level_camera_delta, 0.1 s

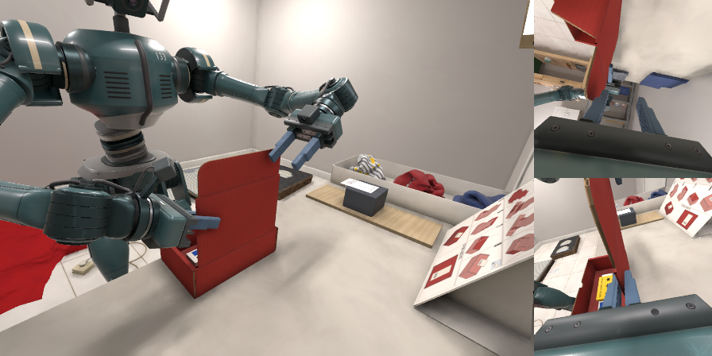R -90 256 410, 63 41 66, 73 0 -69, 7. L 47 143 471, -58 58 -58, 71 0 -70, 50. Base. Camera 1223, 3 37 93, 100 -7 0

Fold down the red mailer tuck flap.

R500504500500500501497 L499501498500500500500 B500500500
